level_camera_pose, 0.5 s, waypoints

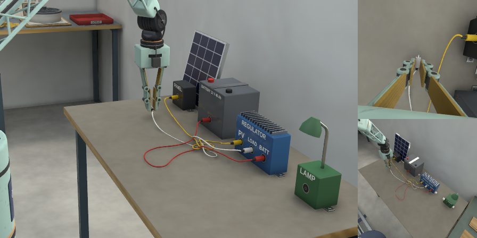R -86 697 2022, 1 100 1, 94 -1 35, 14. Camera 1552, 1 35 94, 100 -3 0
R479674755501600501594499535014

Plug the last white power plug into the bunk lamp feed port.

R499668715515599500599485501000
